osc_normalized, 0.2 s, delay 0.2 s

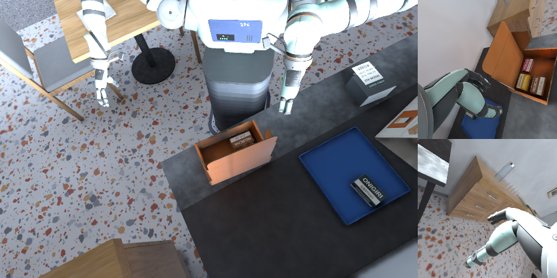R 370 -473 931, 9 -1 -100, 99 -9 9, 81, tips 13 -10 103, 18 89 104, 4 90 105. L 431 174 1091, -14 -1 -99, -99 -5 14, 47, tips 13 -9 105, 18 -68 105, 3 -69 105. Base. Camera 804 96 1682, -35 -17 -92, -17 98 -12

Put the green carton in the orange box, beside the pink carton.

[0.000, 0.003, 0.001, 0.000, 0.000, 0.000, -1.00, 0.000, 0.000, 0.000, 0.000, 0.000, 0.000, 0.000, 0.000, 0.000, 0.083, 0.286, -0.024, 0.003, 0.002, -0.221, -0.15, 0.000, 0.000, 0.000, 0.000, 0.000, 0.000, 0.000, 0.000, 0.000, 0.000, 0.000, 0.000]
